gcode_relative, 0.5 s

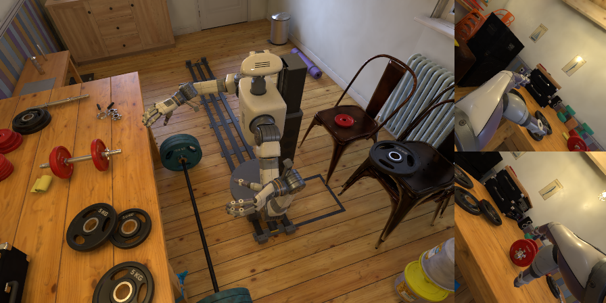R 561 32 976, 64 11 -76, 59 56 58, 96, tips 15 -12 123, 21 106 124, 4 106 125, -13 107 122, -28 104 102. L 296 548 1053, 92 -40 -2, -40 -90 -16, 96, tips 15 12 123, 21 -106 124, 4 -106 125, -13 -107 122, -28 -104 102. Base. Camera 374 1033 1806, -9 -66 -74, -98 20 -6

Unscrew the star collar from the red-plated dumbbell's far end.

T1 G91 G1 X32.9 Y-5.9 Z-35.0 A-37.4 B-7.4 C15.3 S96.0
